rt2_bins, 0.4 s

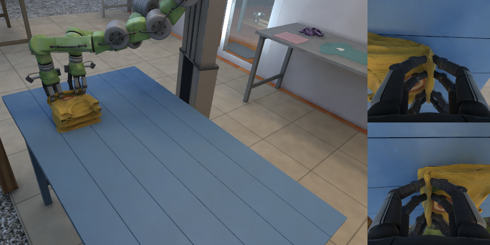R 513 17 72, 7 11 -99, -32 94 9, 3, tips 18 -11 144, 18 8 144, -18 9 144, -18 -10 144. L 614 51 73, -6 -5 -100, 32 -95 3, 6, tips 19 12 145, 18 -9 143, -18 -8 143, -18 12 146. Base. Camera 543 1263 775, -36 -73 -58, -92 37 10

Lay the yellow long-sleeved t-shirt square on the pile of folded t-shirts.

0 130 124 130 127 129 128 255 128 105 140 128 159 146 128 159 147 128 98 146 130 123 130 128 128 128 255 128 152 140 128 98 146 128 98 145 128 159 146 128 128 128
